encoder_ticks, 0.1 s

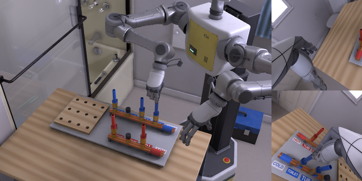R joints 90 28 -77 126 53 -80 86, 490 141 208, 0 0 -100, 82 57 0, 0, tips 18 45 134, 18 55 135, 7 48 68, -11 47 60. L joints 22 107 -12 105 -83 59 -160, 526 458 303, 0 0 -100, -100 0 0, 104, tips 9 10 133, 25 -112 135, 6 -113 135, -11 -113 131. Torso joints 699. Base. Camera 1162 1071 1230, -39 -66 -64, -86 52 0
3068,2370,1168,3484,2646,1137,3022,0,18,45,134,18,55,135,7,48,68,-11,47,60,2299,3268,1909,3245,1104,2725,232,104,9,10,133,25,-112,135,6,-113,135,-11,-113,131,699,0,0,2048

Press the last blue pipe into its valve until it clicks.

3068,2371,1168,3486,2645,1135,3024,0,20,67,125,22,32,125,7,48,68,-11,47,60,2296,3271,1910,3247,1106,2721,233,104,9,10,133,25,-112,135,6,-113,135,-11,-113,131,699,0,0,2048
